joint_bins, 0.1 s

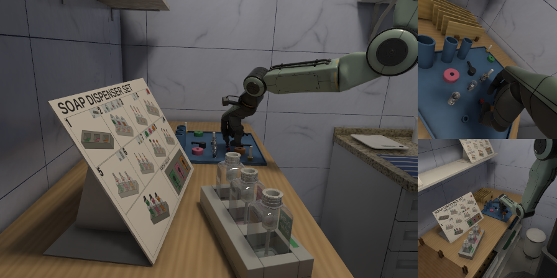R joints 14 9 71 -25 -51 44, 597 -182 32, 0 0 -100, 67 -74 0, 12, tips 22 35 129, 24 78 131, 8 52 89, -13 49 79. Torso joints 834. Base. Camera 295 766 341, 36 -89 -28, -92 -39 4

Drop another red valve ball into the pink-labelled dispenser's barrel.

128 130 121 126 132 131 26 128 129 128 128 127 128 128 128 128 128 128 128 128 128 128 128
